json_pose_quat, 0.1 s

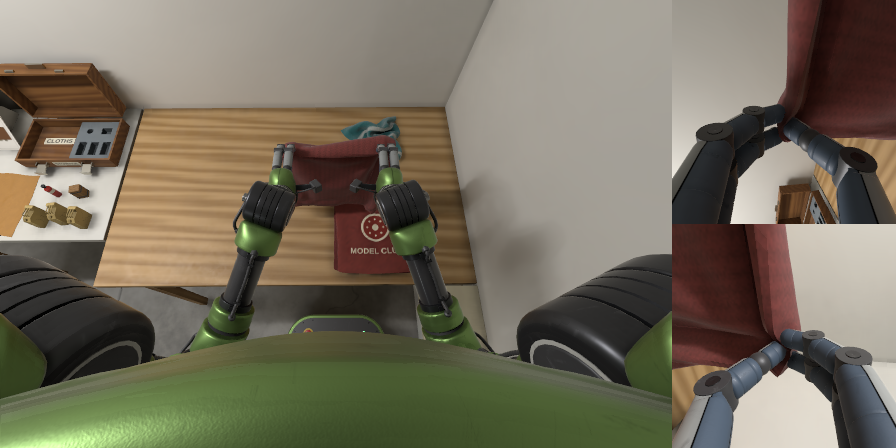R 513 -114 417, 97 0 -26, 26 0 97, 0, tips 0 -7 145, 12 6 146, -12 7 147. L 513 114 417, 97 0 -25, -25 0 -97, 0, tips 0 8 144, 12 -7 147, -12 -6 147. Base. Head 0 68. Camera 88 1 1021, 38 0 -93, 0 -100 0
{"right": {"position": [0.513, -0.114, 0.417], "rotation": [0.430, 0.561, 0.562, 0.430], "gripper": 0.000, "thumb": [0.000, -0.007, 0.145], "index": [0.012, 0.006, 0.146], "middle": [-0.012, 0.007, 0.147]}, "left": {"position": [0.513, 0.114, 0.417], "rotation": [0.430, -0.560, 0.560, -0.433], "gripper": 0.000, "thumb": [0.000, 0.008, 0.144], "index": [0.012, -0.007, 0.147], "middle": [-0.012, -0.006, 0.147]}, "base": [0.000, 0.000, 0.000], "head": [-0.002, 1.185]}

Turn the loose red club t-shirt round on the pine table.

{"right": {"position": [0.514, -0.115, 0.417], "rotation": [0.431, 0.560, 0.561, 0.430], "thumb": [0.000, 0.022, 0.127], "index": [0.012, -0.015, 0.134], "middle": [-0.012, -0.017, 0.134]}, "left": {"position": [0.514, 0.114, 0.417], "rotation": [0.431, -0.559, 0.561, -0.433], "thumb": [0.000, -0.020, 0.127], "index": [0.012, 0.016, 0.134], "middle": [-0.012, 0.018, 0.134]}, "base": [-0.003, 0.005, 0.000]}
